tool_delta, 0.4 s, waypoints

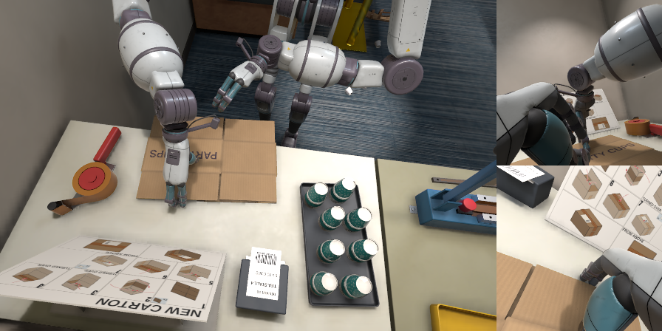R -163 757 331, 3 100 10, -24 10 -97, 119, tips 21 -14 152, 30 130 153, 6 131 154. L -71 681 570, -61 60 -52, 7 70 71, 16, tips 22 -39 152, 30 -75 154, 6 -76 154. Base. Camera 784, 3 89 45, 100 -3 0

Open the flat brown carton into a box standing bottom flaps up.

R523489496502500501500t500500500i500500500m500495501 L537556475516519506501t500500501i500497501m500499501 B500500500
